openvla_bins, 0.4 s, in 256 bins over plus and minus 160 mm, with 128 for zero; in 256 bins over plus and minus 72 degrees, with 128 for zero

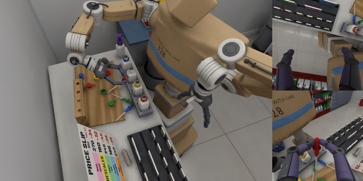R -54 -53 913, 87 39 29, -26 88 -40, 6, tips 0 -13 145, 0 9 146. L 219 79 759, 0 56 83, -57 -68 46, 126, tips 0 75 146, 0 -74 147. Base. Camera 1876, 0 -56 -83

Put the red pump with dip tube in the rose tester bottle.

189 130 135 107 148 109 0 128 128 128 128 128 128 128 128 128 128 128 128 255 128 128 128 128 128 128 128 128 128
